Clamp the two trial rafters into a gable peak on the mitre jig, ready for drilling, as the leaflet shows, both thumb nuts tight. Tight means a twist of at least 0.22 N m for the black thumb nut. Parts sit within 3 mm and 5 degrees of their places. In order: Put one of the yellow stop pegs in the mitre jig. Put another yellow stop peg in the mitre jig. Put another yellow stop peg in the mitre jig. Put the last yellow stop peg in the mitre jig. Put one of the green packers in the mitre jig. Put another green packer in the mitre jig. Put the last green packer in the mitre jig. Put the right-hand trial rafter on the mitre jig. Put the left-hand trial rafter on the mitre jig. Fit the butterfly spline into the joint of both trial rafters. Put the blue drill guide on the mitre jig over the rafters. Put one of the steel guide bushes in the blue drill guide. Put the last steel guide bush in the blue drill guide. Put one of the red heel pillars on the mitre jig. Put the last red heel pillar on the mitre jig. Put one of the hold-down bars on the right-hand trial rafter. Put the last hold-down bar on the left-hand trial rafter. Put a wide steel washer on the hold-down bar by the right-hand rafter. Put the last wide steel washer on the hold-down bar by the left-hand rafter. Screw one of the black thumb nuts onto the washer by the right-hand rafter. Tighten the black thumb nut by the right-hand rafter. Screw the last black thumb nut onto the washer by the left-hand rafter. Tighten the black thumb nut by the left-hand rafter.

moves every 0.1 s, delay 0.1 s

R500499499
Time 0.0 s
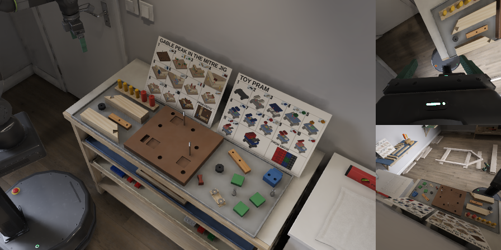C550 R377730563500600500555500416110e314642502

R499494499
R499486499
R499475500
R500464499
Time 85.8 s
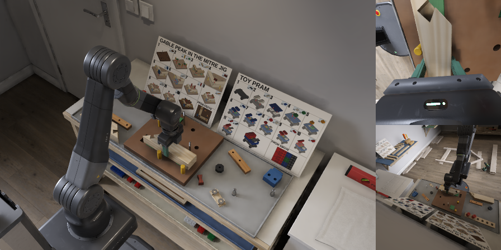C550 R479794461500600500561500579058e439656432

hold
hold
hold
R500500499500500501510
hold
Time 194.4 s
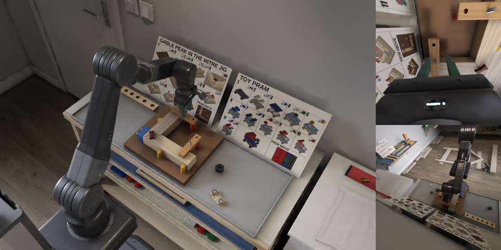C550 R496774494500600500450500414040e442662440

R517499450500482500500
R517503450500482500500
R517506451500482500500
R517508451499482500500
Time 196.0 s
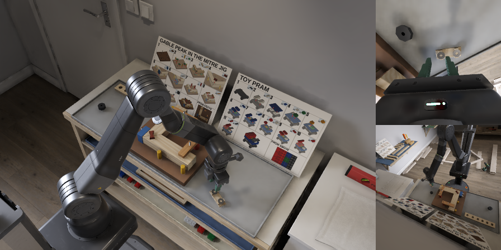C550 R523798418500600501542501409036e470664412

hold
hold
hold
hold
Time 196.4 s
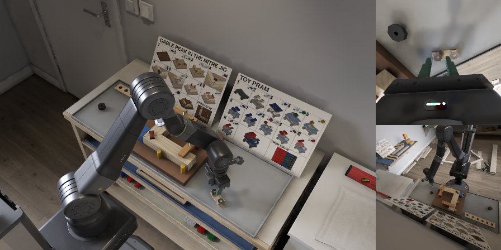C550 R523800418500600500543500410036e471665412

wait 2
R498499501
hold
R498499500500499500500
hold
R499499500500500500500
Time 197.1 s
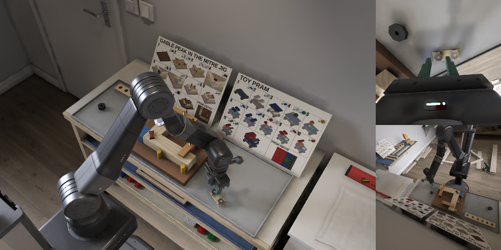C550 R523800418500600500543500410036e470665412

R499500500
R498506499
R498512499500501500500
R498513499
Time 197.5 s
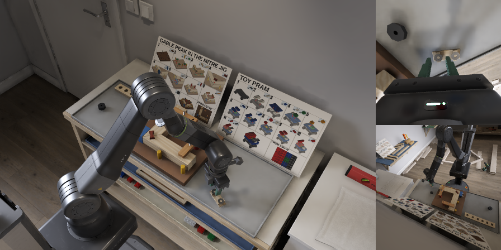C550 R523802418500600500543500410036e472666413

R499510500
R499505500
hold
hold
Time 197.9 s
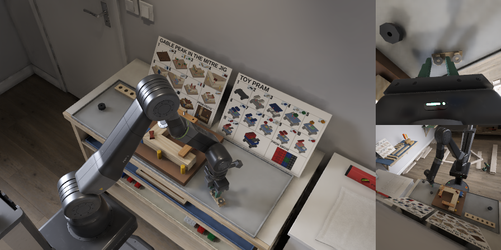C550 R523806418499600500542500409036e474668414

R498499500500500500464
hold
hold
hold
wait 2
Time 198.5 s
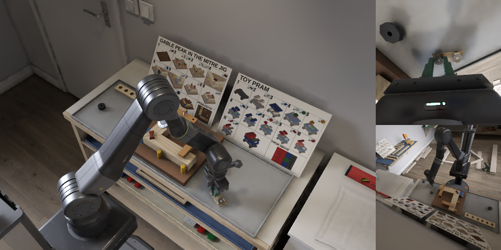C550 R522805418499600500542500409023e474668414

hold
hold
R499490500
R498478501
R494465508500499499500
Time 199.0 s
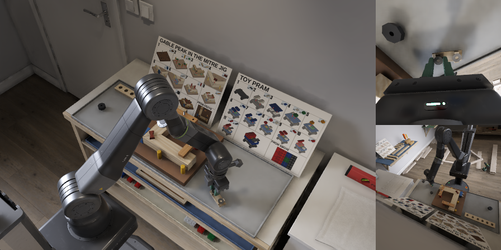C550 R522801418499600500542500409023e471665413

R490458516500497499500
R485457525500496500500
R481462532500496501500
R478468537500495500500
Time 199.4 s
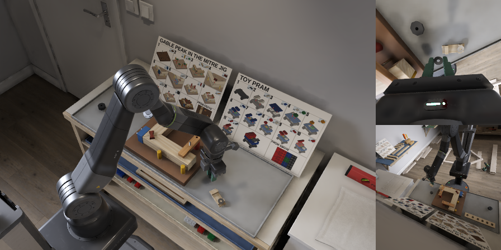C550 R517784428500600500547500412023e457656413

R476473540500494500500
R474478543500494501500
R474483544500494501500
R474489544501494500500
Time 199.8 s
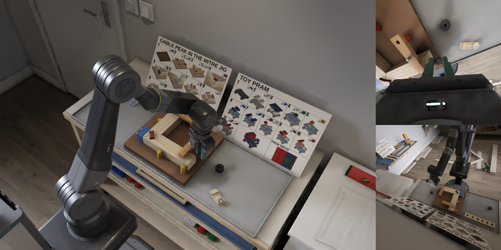C550 R506774447500600499555499416023e446652417

R475496541501494500500
R482504530500496500500
R490510517500497500500
R496508507
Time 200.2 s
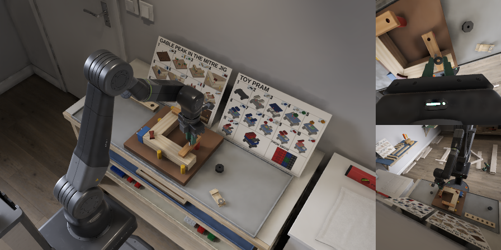C550 R499775460500600499560499420023e443653423

R498502501
hold
hold
hold
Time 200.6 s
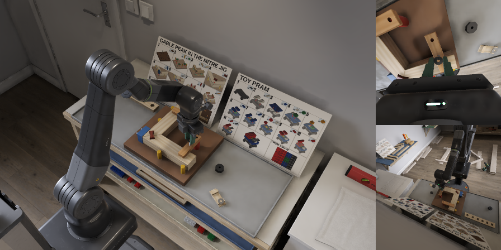C550 R498776461500600500561500420023e443653424

hold
hold
R500499498
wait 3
R498504500
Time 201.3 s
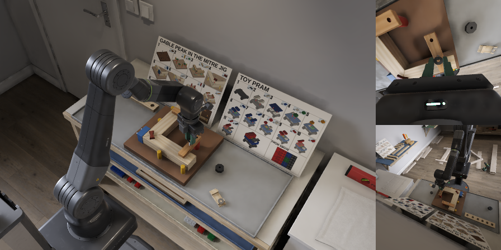C550 R499776461500600500561500420023e443653423

R497508500501500500500
R498509499
R499509499
R499510499
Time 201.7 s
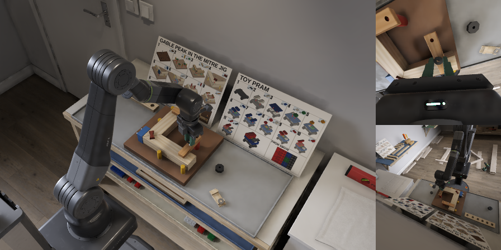C550 R498779461500600500561500420023e444655425

R499510500
R499506499
hold
hold
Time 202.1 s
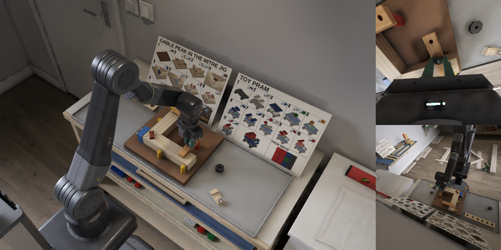C550 R498783461500600500561500420023e445656426

R499500499500500500511
hold
hold
hold
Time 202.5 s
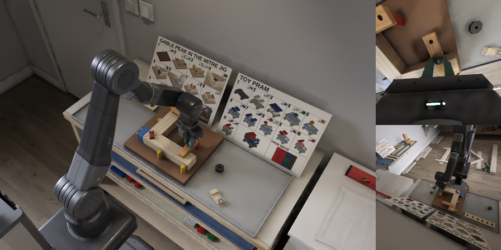C550 R498783461500600500561500420034e445656426

R500495500
R500486500
R500478498500500500516
R500474497
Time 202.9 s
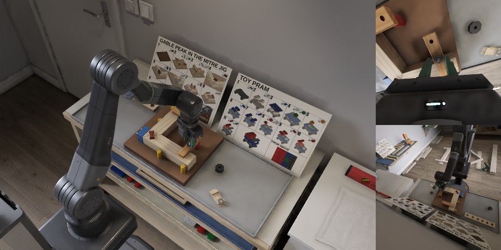C550 R498779461500600500561500420044e443654424

R505478490500501500500
R512489478500503500500
R518501466500504500500
R522508459500504500500
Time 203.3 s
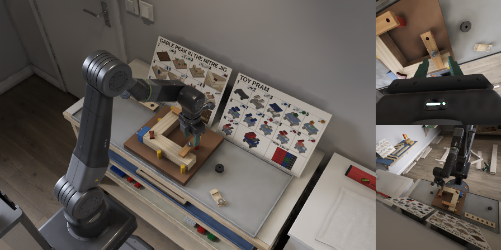C550 R502772454500600500558500419050e443651418

R524513457500505500500
R524517456500505500500
R523520457500505500500
R522521458499505500500
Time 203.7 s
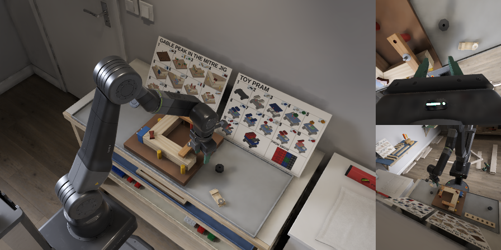C550 R512779435499600501552501415050e453654413

R522522459499505499500
R522523459499504499500
R520525461500504500500
R519527465500504500500
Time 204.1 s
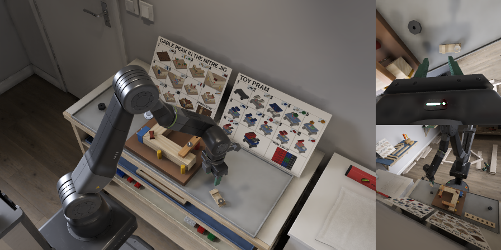C550 R522789417499600500546501411050e465660408

R514526473499503499500
R508521484499502499500
R503513493
R500505497
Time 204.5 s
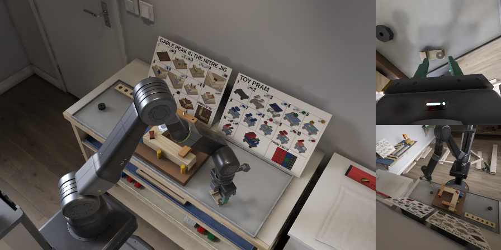C550 R528799408499600500543500410050e474666406

hold
hold
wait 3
R498499501
hold
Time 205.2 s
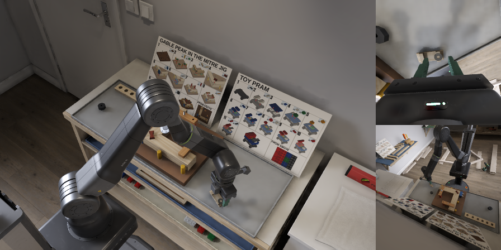C550 R528800407500600500543500410050e474666407

hold
R499499500
hold
R499500500
R499505500
R500510499
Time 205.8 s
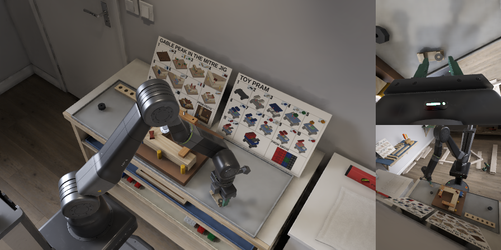C550 R528801407500600500543500410050e475667407

R500512499
R499510500
R499505500
hold
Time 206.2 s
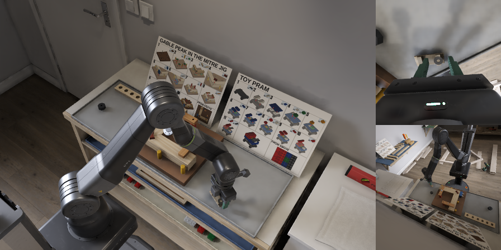C550 R528806407500600500543500410050e478669408

hold
R498499500501500500460
R498499500501500500460
R499499500500500499460
hold
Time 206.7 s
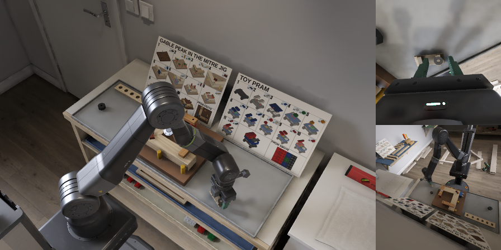C550 R528806407500600501543501410050e478669407

R499499500500500500460
hold
hold
hold
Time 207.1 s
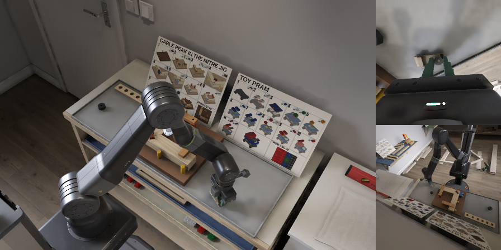C550 R528806407500600501543501410023e478669407

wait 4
R498489501
R497477503
R494465512500499500500
R490460523500498500500
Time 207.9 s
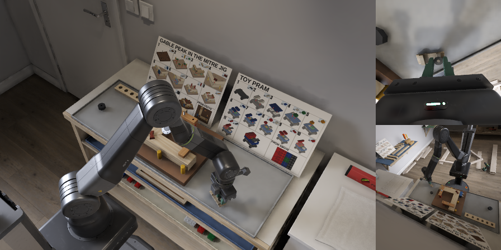C550 R528799408500600501543501410023e472664407

R486462534500498500500
R483467541500498500500
R482472546500497500500
R481476548500497500500
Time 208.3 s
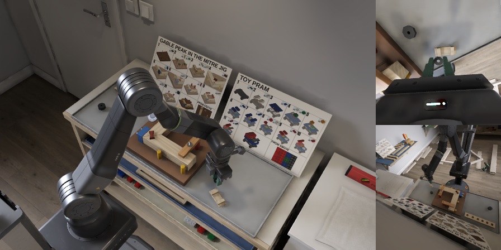C550 R522784424500600500546500411023e458657412

R481480549500497501500
R481482550501497501500
R480485550501497500500
R480487551501497500500
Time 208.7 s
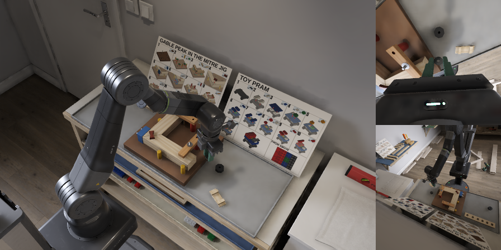C550 R514775446500600500550500413023e450655419

R480489551500496500500
R480490551500496500500
R480492552501497500500
R480495552501497500500
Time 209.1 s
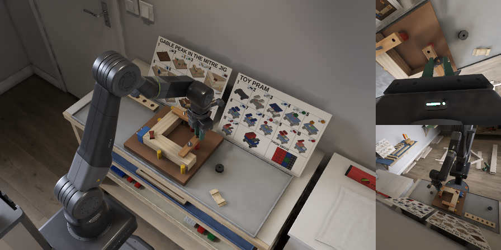C550 R506771468500600500554500416023e445656428

R480497551501497500500
R480499551500497500500
R480504550500497500500
R482508546501497500500
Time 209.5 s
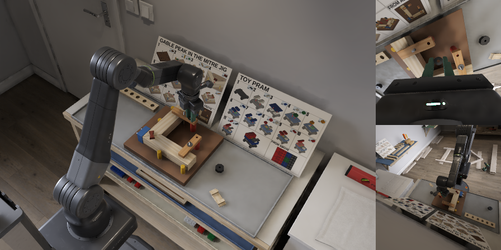C550 R498770491500600499558499419023e442661439

R487511532501498500500
R493513517
R497508507501499501500
R499502501
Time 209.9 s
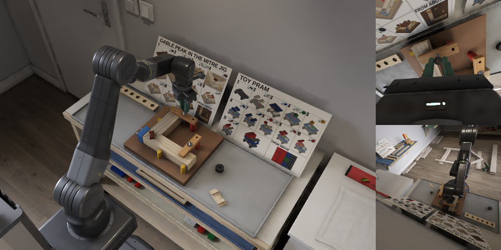C550 R493775504500600500560500420023e441666446

hold
hold
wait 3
R501500498
hold
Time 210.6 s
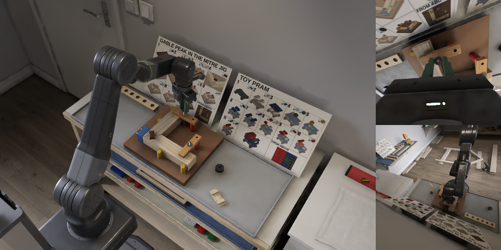C550 R493776504500600500561501420023e442666446

hold
hold
R498503499500500499500
R498507499
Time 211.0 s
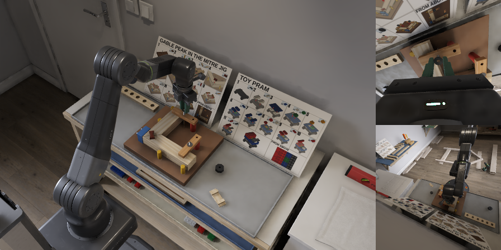C550 R493776504500600500561500420023e442666446

R498509499
R499509499
R500510499
R499513499
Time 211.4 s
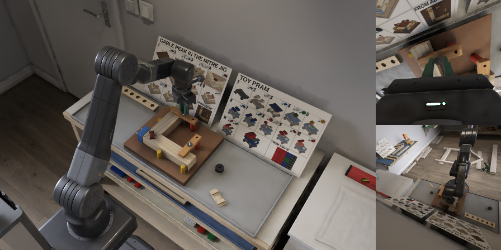C550 R493781504501600501561500420023e442667447

R499507499499500500500
hold
hold
R499499499500500500511
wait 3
